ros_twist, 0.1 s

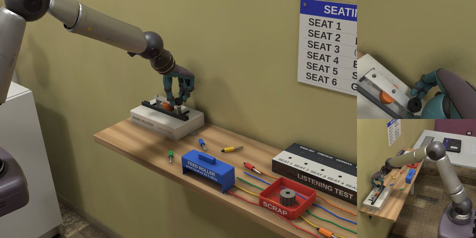R 666 -19 94, -2 -2 -100, 98 21 -2, 30, tips 15 24 124, 24 70 125, 7 69 125, -10 41 64, -22 40 58. Base. Camera -115 -1101 701, 52 72 -45, 79 -61 -8

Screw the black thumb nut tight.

twist: {linear: {x: 0.010, y: -0.003, z: 0.009}, angular: {x: -0.04, y: -0.03, z: 1.96}}
gripper: {position: 0.030}
thumb: {thumb_x: 0.000, thumb_y: 0.000, thumb_z: 0.000}
index: {index_x: 0.000, index_y: 0.000, index_z: 0.000}
middle: {middle_x: 0.000, middle_y: 0.000, middle_z: 0.000}
ring: {ring_x: 0.000, ring_y: 0.000, ring_z: 0.000}
little: {little_x: 0.010, little_y: -0.005, little_z: 0.014}
cmd_vel: {linear: {x: 0.000, y: 0.000}, angular: {z: 0.00}}
